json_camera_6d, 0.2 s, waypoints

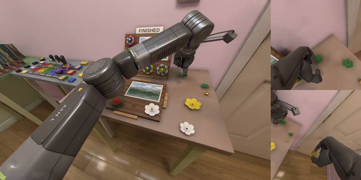R 374 -33 194, 11 74 67, 52 -61 59, 10, tips 15 30 124, 15 66 125, 7 44 70, -10 41 63, -21 40 57. L 238 -85 476, 7 80 60, -32 59 -74, 28, tips 16 -17 107, 16 -76 107, 6 -43 74, -10 -40 66, -21 -39 60. Base. Head 20 26. Camera 1170, -11 -74 -67
{"right": {"position": [0.374, -0.033, 0.194], "rotation": [-0.847, -0.286, 0.448, 0.521, -0.614, 0.593], "gripper": 0.010, "thumb": [0.015, 0.030, 0.124], "index": [0.015, 0.066, 0.125], "middle": [0.007, 0.044, 0.070], "ring": [-0.010, 0.041, 0.063], "little": [-0.021, 0.040, 0.057]}, "left": {"position": [0.238, -0.085, 0.476], "rotation": [0.944, 0.135, -0.300, -0.320, 0.586, -0.744], "gripper": 0.028, "thumb": [0.016, -0.017, 0.107], "index": [0.016, -0.076, 0.107], "middle": [0.006, -0.043, 0.074], "ring": [-0.010, -0.040, 0.066], "little": [-0.021, -0.039, 0.060]}, "base": [0.000, 0.000, 0.000], "head": [0.350, 0.449]}

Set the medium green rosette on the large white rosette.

{"right": {"position": [0.374, -0.033, 0.194], "rotation": [-0.847, -0.285, 0.449, 0.521, -0.614, 0.593], "gripper": 0.009, "thumb": [0.015, 0.031, 0.124], "index": [0.015, 0.065, 0.124], "middle": [0.007, 0.044, 0.070], "ring": [-0.010, 0.041, 0.063], "little": [-0.021, 0.040, 0.057]}, "left": {"position": [0.242, -0.093, 0.485], "rotation": [0.955, 0.116, -0.272, -0.283, 0.624, -0.728], "gripper": 0.027, "thumb": [0.016, -0.018, 0.107], "index": [0.017, -0.076, 0.107], "middle": [0.006, -0.043, 0.073], "ring": [-0.010, -0.040, 0.066], "little": [-0.021, -0.038, 0.060]}, "base": [0.000, 0.000, 0.000], "head": [0.348, 0.449]}
